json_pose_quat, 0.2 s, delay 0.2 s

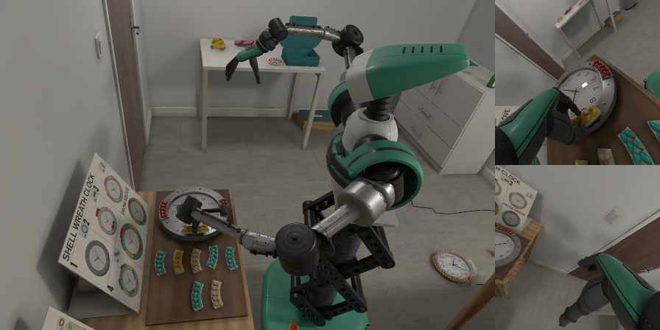R 442 -309 410, 0 0 -100, 100 0 0, 96, tips 15 -12 123, 21 106 124, 4 106 125, -13 107 122, -28 104 102. L 532 156 67, -1 -1 -100, -23 97 -1, 10, tips 15 -29 125, 15 -65 125, 6 -44 66, -10 -41 60, -22 -40 54. Base. Camera 369 909 955, 1 -79 -62, -99 -9 10
{"right": {"position": [0.442, -0.309, 0.410], "rotation": [0.001, -0.707, -0.707, 0.001], "gripper": 0.096, "thumb": [0.015, -0.012, 0.123], "index": [0.021, 0.106, 0.124], "middle": [0.004, 0.106, 0.125], "ring": [-0.013, 0.107, 0.122], "little": [-0.028, 0.104, 0.102]}, "left": {"position": [0.532, 0.156, 0.067], "rotation": [0.006, 0.118, -0.993, 0.004], "gripper": 0.010, "thumb": [0.015, -0.029, 0.125], "index": [0.015, -0.065, 0.125], "middle": [0.006, -0.044, 0.066], "ring": [-0.010, -0.041, 0.060], "little": [-0.022, -0.040, 0.054]}, "base": [0.000, 0.000, 0.000]}

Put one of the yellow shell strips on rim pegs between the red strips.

{"left": {"position": [0.533, 0.157, 0.061], "gripper": 0.000, "thumb": [0.016, -0.034, 0.123], "index": [0.016, -0.060, 0.124], "middle": [0.006, -0.044, 0.067], "little": [-0.021, -0.040, 0.054]}}
